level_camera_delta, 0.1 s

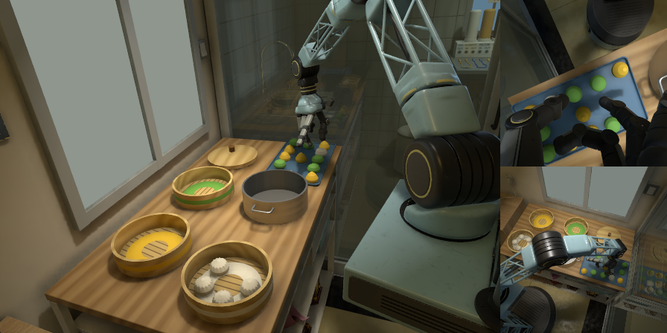R 213 531 1259, 11 98 -18, -75 -4 -67, 54, tips 0 -38 175, 30 129 153, 0 39 178, -30 -25 119. Camera 654, -4 45 89, 100 8 0

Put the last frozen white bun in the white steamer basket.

R521510553501503500500t500500500i500500500m500500500r500500500
